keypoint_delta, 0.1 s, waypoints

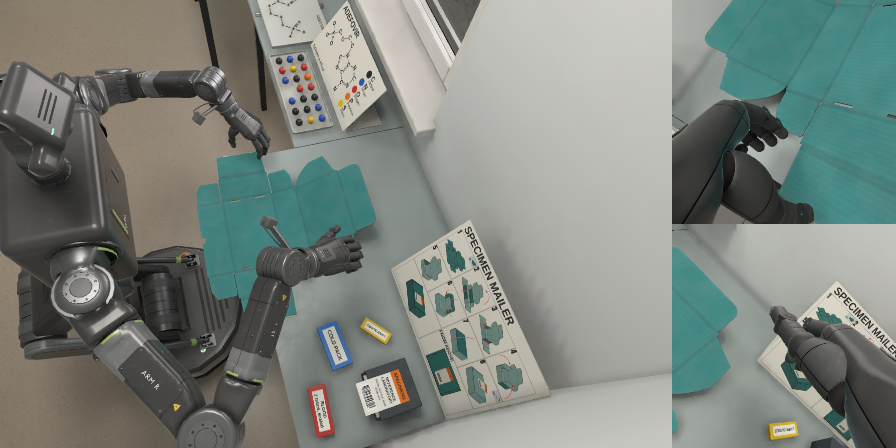R 83 951 347, 12 99 7, 86 -14 49, 0, tips 64 96 80, 23 80 105, 5 84 111, -13 78 105, -32 68 91. L -156 1119 755, -3 100 -9, -93 1 37, 72, tips 15 -3 125, 21 -90 125, 4 -90 125, -13 -91 121, -28 -92 108. Base. Camera 1200, 9 90 42, 99 -10 0

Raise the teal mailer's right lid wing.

R504502500498499501498500501t500500500i500500500m500501500r500500500l500501500 L503501500495501503504500499t500500500i500500500m500500500r500500500l500500500 B491501498
